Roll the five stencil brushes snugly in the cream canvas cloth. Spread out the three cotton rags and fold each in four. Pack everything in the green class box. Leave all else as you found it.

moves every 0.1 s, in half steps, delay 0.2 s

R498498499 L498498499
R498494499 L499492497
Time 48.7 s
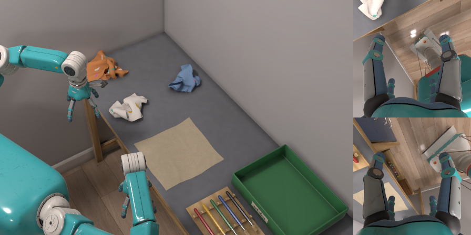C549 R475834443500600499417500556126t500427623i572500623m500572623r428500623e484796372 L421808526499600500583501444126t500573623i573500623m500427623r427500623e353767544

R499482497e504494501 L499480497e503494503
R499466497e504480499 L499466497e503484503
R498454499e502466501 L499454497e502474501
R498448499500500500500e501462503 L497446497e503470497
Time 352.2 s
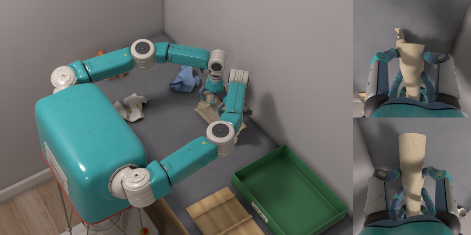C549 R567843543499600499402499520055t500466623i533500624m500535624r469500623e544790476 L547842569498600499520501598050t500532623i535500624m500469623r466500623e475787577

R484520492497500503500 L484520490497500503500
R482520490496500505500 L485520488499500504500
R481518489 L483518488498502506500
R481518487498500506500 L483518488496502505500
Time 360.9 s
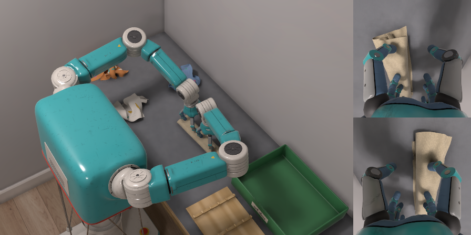C549 R550861533520597514404517522084t500451623i549500623m500549623r452500623e554792457 L530861558521597514519482597084t500549623i549500623m500451623r452500623e465787594

R516498510 L514496509
R516498510 L514498509
R514500509 L514498509
R514500509m500499501 L514498509
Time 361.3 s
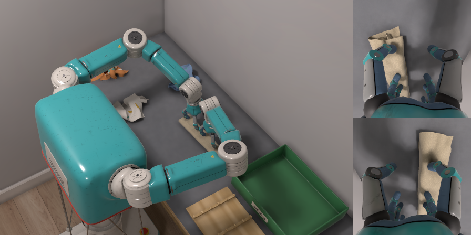C549 R553861535520597514404517522084t500451623i549500623m500549623r452500623e553793458 L533861560521597513519483597084t500549623i549500623m500451623r452500623e466788593

R514502509m500498501 L516500510
R516502510 L516500510
R514502509 L512498508
R510498508 L511496506
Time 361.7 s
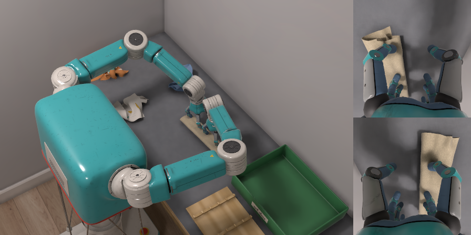C549 R556861537520597514404517522083t500451623i549500623m500548623r452500623e553793459 L536861562520597513519483597084t500549623i549500623m500451623r452500623e467789592

hold
Rm500500499
hold
Rm500501500
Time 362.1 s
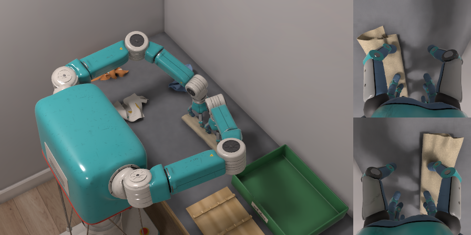C549 R558861538520597514404517522083t500451623i549500623m500548624r452500623e552794461 L539861563521597513519483597084t500549623i549500623m500451623r452500623e468790591

Rm500501500
R500494500t500495500i505500500m500506500r495500500 L499494502t500505500i505500500m500495500r494500500
R502486501497500503500t500490500i510500500m500510500r490500500 L499486502497500503500t500510500i510500500m500490500r489500500
R502480501493500508500 L497478497495500509500
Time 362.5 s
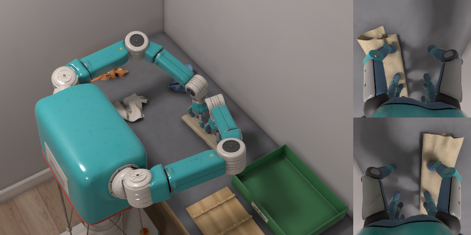C549 R558861538521597514404517522084t500451623i549500623m500549623r452500623e552794461 L538861563521597514519483597084t500549623i549500623m500451623r452500623e468789592

R491482495492500512500r494500500 L488480492494500513500
R479486486492500512500 L478486484491500514500
R474490483492500512500 L472492482492500512500
R472492482492498512500 L470494481492500512500
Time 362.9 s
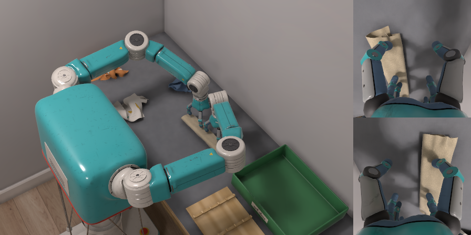C549 R557859537514599509403512521102t500442623i558500623m500558623r442500623e552793462 L537858562514599509520488597103t500558623i558500623m500442623r442500624e468789591

R473494480492500512500 L472494482492500512500
R473496480492500512500 L472494482492500512500
R478496484492500510500 L475496485494500511500
R483496488495500509500 L482496490495500509500
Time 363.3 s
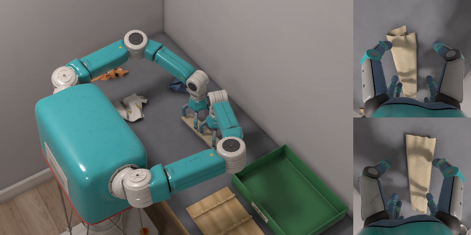C549 R552857533505600503402504521103t500442623i558500623m500558623r442500623e552793461 L531857558505600503520496598104t500559623i558500623m500442623r441500623e467789592

L492498493
L497498497
R498496499
hold
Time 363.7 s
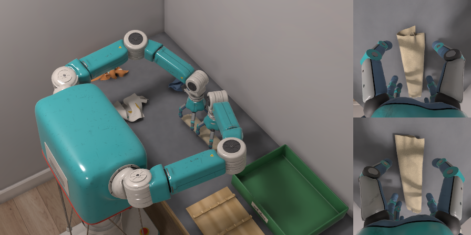C549 R549857531500600500402500521103t500442623i558500623m500558623r442500623e552793461 L528857556500600500521500598104t500559623i558500623m500442623r441500623e467789592

hold
R498498499 L498498499
R498506499500498500500t500493500i507500500m500508500r492500500 L500504500500498500500t500507500i507500500m500493500r493500500
R498514499499496502500 L500514500499496502500
R498520499497496501500i506500500m500506500r494500500 L500520500499496502500
R498520499497496501500t500498500 L500520500499496502500
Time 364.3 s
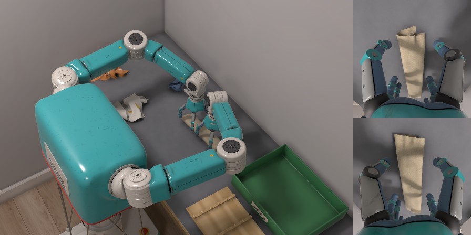C549 R548858531500600500402500520111t500438623i562500623m500562623r438500623e552793461 L528858556500600500520500598111t500563623i562500624m500438623r438500624e467789592

R498520499499496502500 L500520500497496501500
R500520500 L500520500
R500520500500498500500 L500520500500498500500
R498520499 L498520499
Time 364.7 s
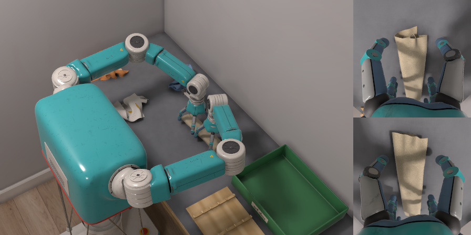C549 R548863531498600499401498517118t500434623i566500623m500566623r434500623e552796462 L528863556498600499517502599117t500566623i565500623m500435623r435500624e468793592

R498518499 L498518499499500502500
R498514499499500502500 L498514499
R498506499 L498508499
hold
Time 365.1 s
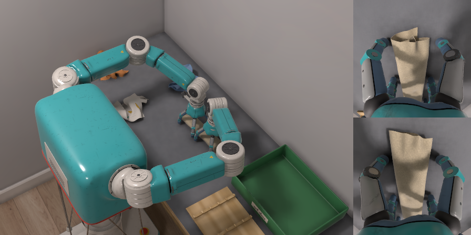C549 R549868532498600498401499516118t500434623i566500623m500566623r434500623e552799462 L528868557497600498516502599118t500566623i565500623m500435623r434500624e468796591

L500502500
hold
Rt500507500i496500500m500496500r504500500 Lt500495500i497500500m500504500r503500500
Rt500514500i488500500m500488500r512500500 Lt500487500i489500500m500511500r511500500
Ri488500500r512500500 Li489500500m500511500
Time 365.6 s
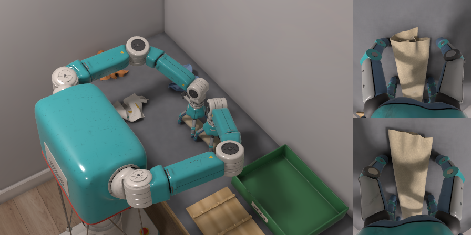C549 R548868532499600499401499516119t500433623i566500623m500566623r434500623e552799462 L528868557498600499516501599118t500566623i565500623m500435623r434500623e468796591

Ri488500500m500489500r513500500 Li489500500m500511500r512500500
Rt500508501i488500500m500489500r513500500 Lt500492501i489500500m500511500r512500500
Rt500507501i488500500m500488500r513500501 Lt500493500i489500500m500511500r512500500
Rt500508501i488500500m500488500r513500501 Lt500492500i489500500m500511500r513500500
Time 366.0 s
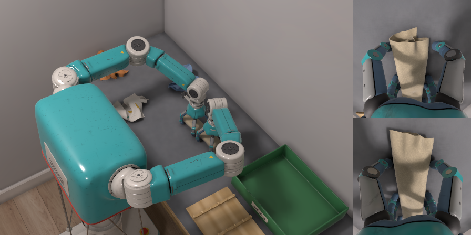C549 R549868532499600499401499516096t500443622i552500623m500553623r445500623e552799462 L528868557498600499516501599096t500557623i553500624m500448623r444500623e468796591

Rt500510500i488500500m500488500r513500500 Lt500491500i488500500m500512500r513500500
Rt500510500i488500500m500488500r512500500 Lt500491501i488500500m500512500r513500501
Rt500510500i488500500m500488500r512500500 Lt500491500i488500499m500512499r512500500
Rt500510500i488500500m500487500r512500500 Lt500491500i487500500m500513500r512500500
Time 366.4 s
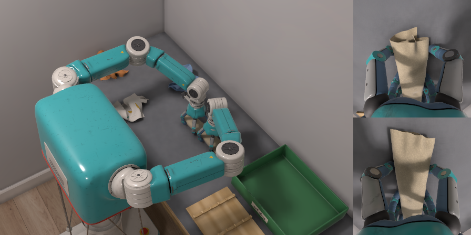C549 R549868532499600499401499516075t500450623i538500623m500539623r456500623e552799462 L528868557498600499516502599074t500548623i541500624m500461624r455500623e468796591

Rt500512500i494500500m500494500r512500500 Lt500488500i492500500m500506500r512500500
Rt500512500i495500500m500494500r512500500 Lt500488500i495500500m500505500r512500500
Rt500512500r511500500 Lt500488500i496500500m500504500r507500500
Rt500512500r506500500 Lt500488500r505500500
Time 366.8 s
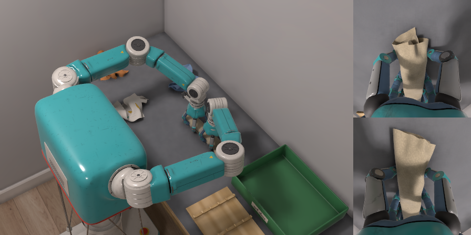C549 R549868532499600499401499516053t500461623i528500624m500528624r466500623e552799462 L528868557498600499516501599054t500539623i528500624m500472624r467500623e468796591

R497506497t500505500r506500500 Lt500494500r505500500
Rt500506499m500498499 L497504497t500494500
Rt500504499i493500498m500492498r507500498 Lt500495498i493500498m500507498r506500498
Rt500507498i488500496m500487496r512500496 Lt500492497i487500496m500513496r511500496
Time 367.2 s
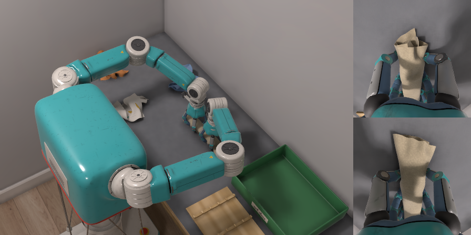C549 R549868532498600499401499516042t500471624i527500624m500526624r470500624e552799462 L528868557498600499516501599042t500529624i526500624m500474624r471500624e468796591

Rt500509497i485500494m500485494r514500495 Lt500492497r512500496
Ri486500495 Lt500492497i486500495m500514495r513500496
Lt500491497
hold
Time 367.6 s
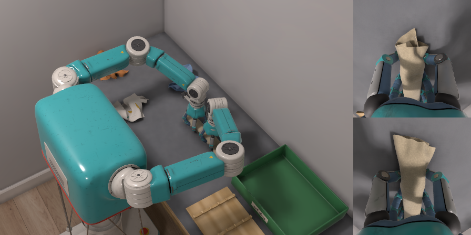C549 R549868532498600499401499516039t500472623i524500623m500524623r472500623e552799462 L528868557498600499516502599038t500527623i525500623m500476623r473500623e468796591

Lr513500496
hold
Li487500495
hold
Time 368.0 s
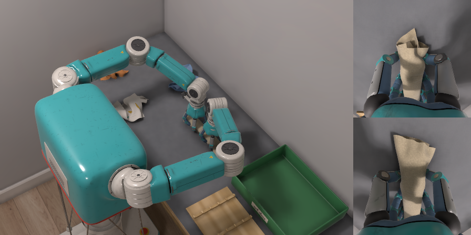C549 R549868532498600499401499516038t500472623i524500623m500524623r472500623e552799462 L528868557498600498516502599036t500527623i524500623m500477623r473500623e468796591

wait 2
R499504497
R499502497 L498500499
R499500497 L498498499500500500500
L498496499
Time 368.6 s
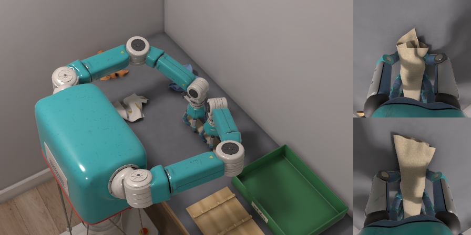C549 R549868532498600499401499516038t500472623i524500623m500524623r472500623e552799462 L528868557498600498516502599035t500527623i524500623m500478623r473500623e468796591

R499498497500500500500
R499496497 L498494499
R501494498 L498492499
hold
R501494498 L499494502
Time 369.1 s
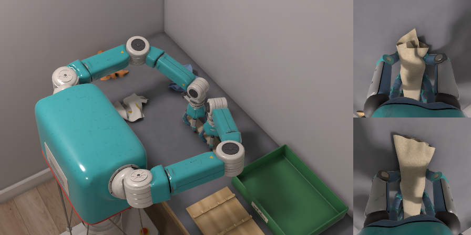C549 R548868532498600499401499516038t500472623i524500623m500524623r472500623e552799462 L528867556498600498516502599035t500527623i524500623m500478623r473500623e468796591

R501492498 L499492502
L498492499501500498500
R501492498501500498500 L498494499
L499494502
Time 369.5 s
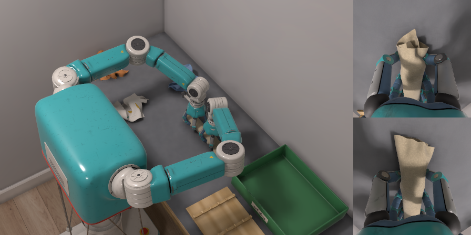C549 R548867532498600499401498516038t500472623i524500623m500524623r472500623e552799462 L528867556498600498516502599035t500527623i524500623m500478623r473500623e468795591

R500494500 L499492502
R500492500
L498492499
R501492498 L498492499503500499500
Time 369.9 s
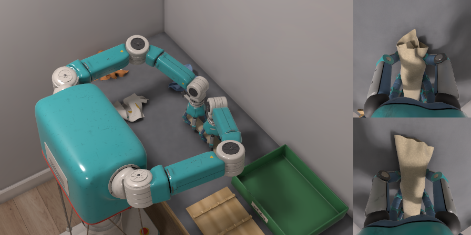C549 R548866532499600499401499516038t500472623i524500623m500524623r472500623e552798462 L528866557498600499516502599035t500527623i524500623m500478623r473500623e468795592

hold
R501492498501500498500 L500494500
L500494500
hold
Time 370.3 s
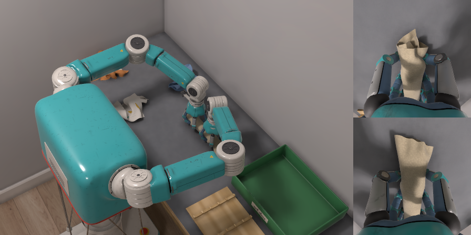C549 R548865532499600499401499516038t500472623i524500623m500524623r472500623e552798462 L528865556499600500516501599035t500527623i524500623m500478623r473500623e468794592

Lt500493498i489500496m500510496r511500496
Li488500495m500511496r513500496
Lt500492497i487500495m500512495
hold
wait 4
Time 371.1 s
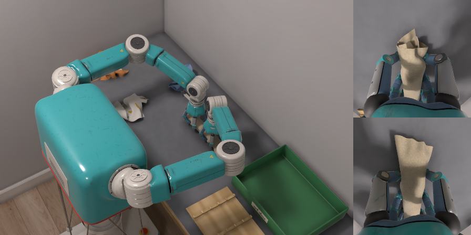C549 R549865532499600499401499516038t500472623i524500623m500524623r472500623e552798462 L528864556499600500516501599035t500527623i523500623m500478623r473500623e468794591

hold
hold
hold
hold
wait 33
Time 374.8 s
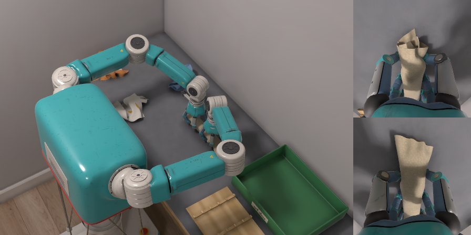C549 R549865532499600499401499516038t500472623i524500623m500524623r472500623e552798462 L528865556499600499516501599035t500527623i523500623m500478623r473500623e468794591

R500486500 L499486502
R502476501 L501476503
R504470501501500498500 L501470503501502498500
R506470502 L503470503
R509470505503500499500 L508472507501500498500
R516474508 L513476511
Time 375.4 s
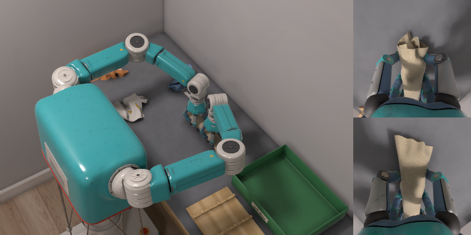C549 R549861532500600499401500516038t500473623i524500623m500524623r472500623e552795462 L529860557500600500516500599035t500527623i523500623m500478623r473500623e468791592

R519480511501500496500 L517480512503500497500
R521486514501500496500 L521486514
R523490514503502497500 L522490516503500497500
R525490515 L522490516
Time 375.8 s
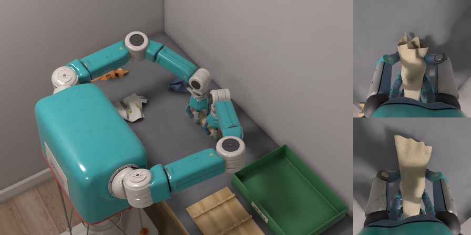C549 R552857534501600500401501516038t500473623i524500623m500524623r472500623e551793463 L532856559501600500516499599035t500526623i523500623m500478623r473500623e468790591

R524490517503500497500 L522490516
R524492517 L522492516503500497500
R525494515 L523494514
R525494515501500496500 L525494515503500497500
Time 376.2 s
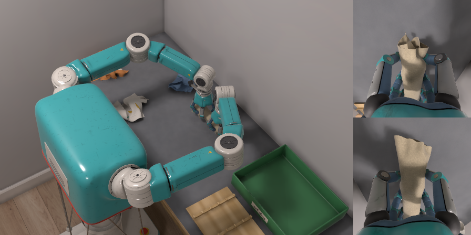C549 R557855537503600502401502516038t500473623i524500623m500524623r472500623e550793465 L537855562502600502516498599035t500527623i523500623m500478623r473500623e470790588

R524494517 L524496517
R524496517503502497500 L522496516501500496500
R522498516503502497500 L522498516501500496500
R522498516503500497500 L523498514t500493498i490500496m500510496r511500496
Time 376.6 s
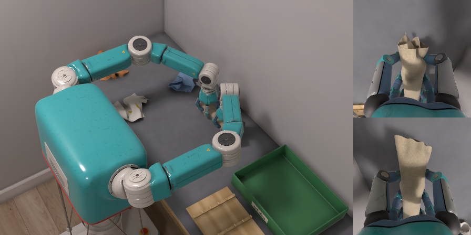C549 R563854541505600503401504516037t500473623i524500623m500524623r472500623e549794469 L543854566504600503516496599035t500527623i523500623m500478623r473500623e472791585

R524500517 L523500514503500497500i489500496m500511496r513500496
R524500517503500497500 L523500514i490500496m500510496r511500496
R522500516 L523500514t500495498i492500497m500508497r510500497
R523498514 L523498514501502496500t500494498i490500496m500509496r511500496
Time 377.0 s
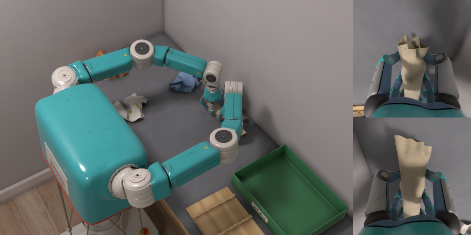C549 R568855544506600505401505516038t500473623i523500623m500524623r472500623e546795473 L548854570506600505515494599035t500527623i523500623m500478623r473500623e474793581

R522498516501500496500 L523500514i491500497m500509497r510500497
R522498516 L525500515503500497500t500493498i490500496m500510496r511500496
R521500514503502497500t500505498i492500497m500491497r509500497 L521500512t500492498i488500496m500511496r513500496
R515500512 L516498510i488500495r513500495
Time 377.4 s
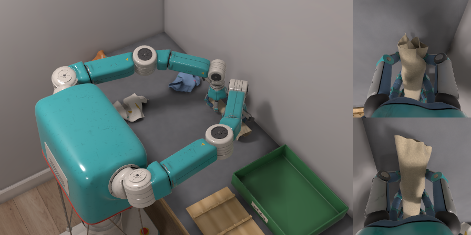C549 R574855548508599506402507516037t500473623i524500623m500524623r472500623e543796478 L553855573508599505516493598035t500527623i523500623m500478623r473500623e477795575

R508498507t500506498i491500497m500490497r510500497 L507496505501500498500t500492497m500512495
Rt500507498i490500496m500488496r511500497 L500496500i487500495
Rt500508498i489500496m500487495r512500496 Lt500492497
Ri488500496r513500496
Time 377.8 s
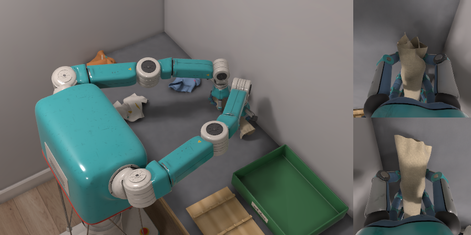C549 R577856550510599507402508517038t500472623i524500623m500524623r472500623e540798482 L557855575509599506516492598035t500526623i523500623m500478623r473500623e480799563

hold
Rt500508497
Ri488500495m500486495
hold
hold
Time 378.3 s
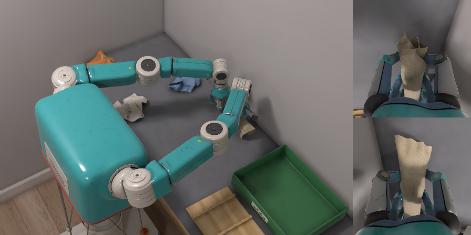C549 R577856550510599507402509516038t500473623i523500623m500524623r473500623e540798482 L557855575509599507515492598035t500526623i523500623m500478623r473500623e480798564

hold
hold
hold
hold
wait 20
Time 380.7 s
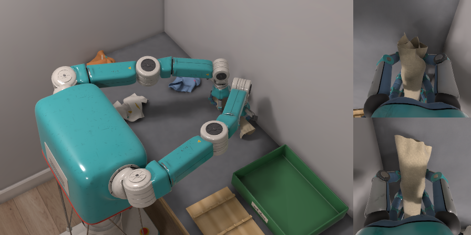C549 R577856550510599507402509517038t500472623i523500623m500524624r473500623e540798482 L557855575510599507515492599035t500526623i523500623m500478623r473500623e480798565

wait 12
R498502499 L498502499
R498508499499500502500 L498508499
R496512499 L496512499499500502500
R496512499499500502500 L495512496e509520469
R495510496499500502500 L496512494499500502500e504514482
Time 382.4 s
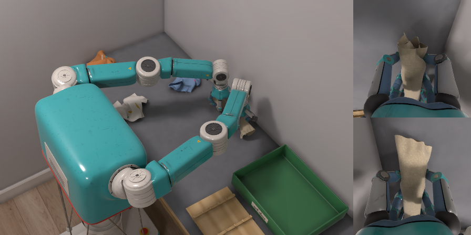C549 R577857550509599506402508517038t500472623i523500623m500524624r473500623e539798483 L557857575509599507515492598035t500526623i523500623m500478623r473500623e480799564

R493510495t500507498i490500496m500488495r511500496 L493512495499502504500e497506501
R493508495499500502500t500508498i488500496m500487495r512500496 L492508497e497502516
R491506495 L491508495497500501500e495500526
R491504495497500501500 L489506494497500501500e495500528
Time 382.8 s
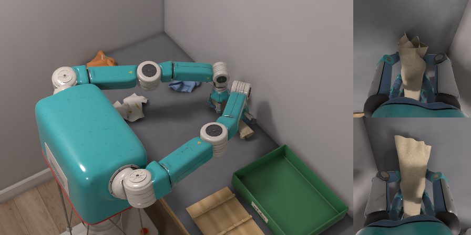C549 R576861550508600506402507516038t500473623i523500623m500524624r473500623e540800482 L556860575507600506516493598034t500526623i522500623m500478622r474500623e480802561

R489508494497500503500 L489508494497500503500e493502519
R490510492m500486494 L490510492e496502518
R492506493499500502500 L490506492499500502500e497500520
R489504494499500502500 L489504494499500502500t500493498i490500496m500510497r511500497
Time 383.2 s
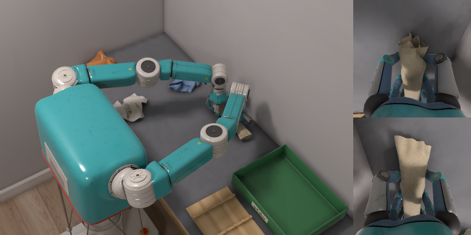C549 R575863549506600504401505516037t500473623i523500623m500524624r473500623e540801482 L554862574506600504516495599035t500526623i522500623m500478622r474500623e479802566

R489506494499500504500 L487508494497500503500t500492497i488500495m500511496r512500496
R492506493499500504500 L490508492r513500496
R490504492t500506498i492500497m500490496r509500497 L490506492499500502500i489500495m500510496r512500496
R490504492497500501500i490500497m500489496r510500497 L490506492499502504500t500493498i490500496m500509497r511500497
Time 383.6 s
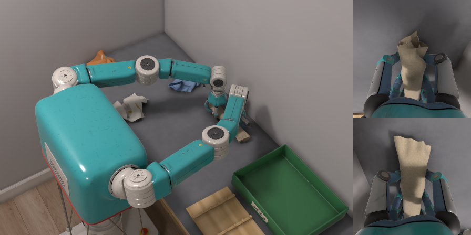C549 R573865547504600503401503516037t500473623i523500623m500524623r473500623e541802481 L552864572504600502515497599035t500527623i522500623m500479623r473500623e478802570

R490506492497500503500i492500497m500490496r509500497 L490506492t500494498i492500497m500508497r509500497
R489506494499500504500 L487506494497500503500i491500496r510500497
R487504494499500504500 L487506494497500503500t500493498i490500496m500510497r511500497
R488504492499500504500 L488506492497500503500t500492497i488500495m500511496r513500496
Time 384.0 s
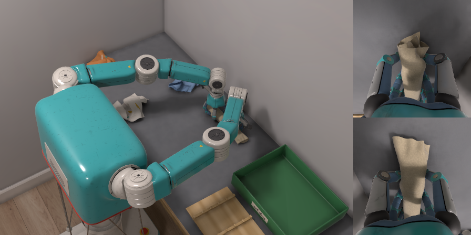C549 R571867546502600501401502516037t500473623i523500623m500524624r473500623e542803480 L551866571502600502516498599035t500527623i523500623m500478623r473500623e478803571

R490506492497500503500 L490506492499500504500
Ri491500497m500489496r510500497 L493504495m500511495
R495506496t500507498i490500496m500488495r511500496
Rt500508498i488500496m500487495r512500496 L496504499499502502500
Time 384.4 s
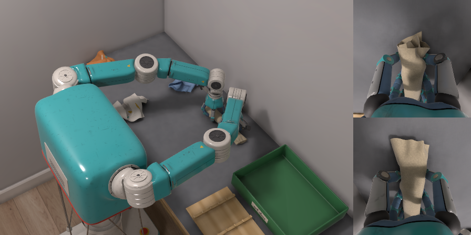C549 R569868545500600500401500516037t500473623i523500623m500524624r473500623e542803479 L549867570500600500515500599035t500527623i522500623m500479623r473500623e477803573

Ri488500495m500486494r513500496
hold
hold
hold
